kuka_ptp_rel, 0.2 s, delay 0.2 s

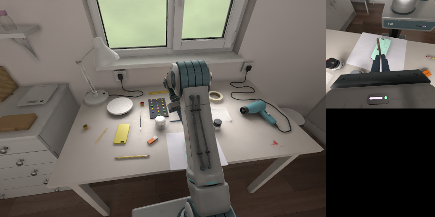R joints 2 43 -2 87 -12 98 -14, 474 -75 863, -74 -17 -65, -23 97 0, 5. Torso joints 403. Base. Head -11 42. Camera 6 134 1421, 72 -14 -67, -20 -98 0

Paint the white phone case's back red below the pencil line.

PTP_REL {A1 0.51, A2 -2.84, A3 0.05, A4 2.07, A5 0.68, A6 -1.96, A7 -0.06}
GRIP(0.4)
